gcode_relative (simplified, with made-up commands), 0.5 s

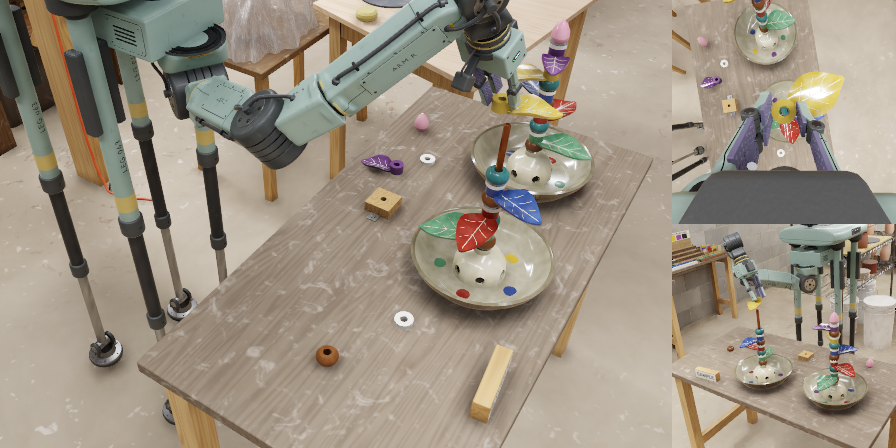R 794 111 408, 9 49 -87, 98 -18 0, 31. Base. Camera 1099 -851 998, -40 63 -67, 84 55 0

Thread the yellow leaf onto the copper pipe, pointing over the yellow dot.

G91 G1 X0.7 Y-0.5 Z-0.2 A0.3 B0.0 C0.0 S21.8
M100 (base) 15.7 0.0 0.0
